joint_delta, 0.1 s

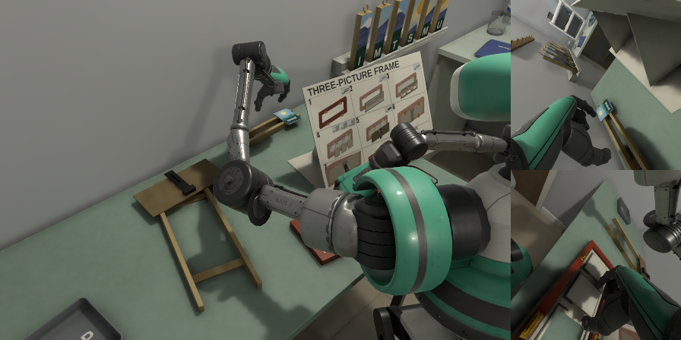R joints 84 12 -78 118 66 -73 -13, 329 157 28, 28 0 -96, -32 94 -9, 37, tips 15 11 124, 15 82 125, 6 43 74, -10 40 66, -22 40 59. L joints 80 43 -34 77 75 -82 -49, 676 281 130, 27 15 -95, -46 89 0, 43, tips 15 -7 125, 15 -86 125, 7 -43 74, -10 -40 66, -21 -39 59. Torso joints 141. Base. Camera -318 491 743, 75 -13 -64, -17 -99 0

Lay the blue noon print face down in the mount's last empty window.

R501500501499501500500501t500499500i501502500m500500500r500500500l501499500 L501499499498499500499499t500499500i500500500m500500499r500500500l500500500 B500500500
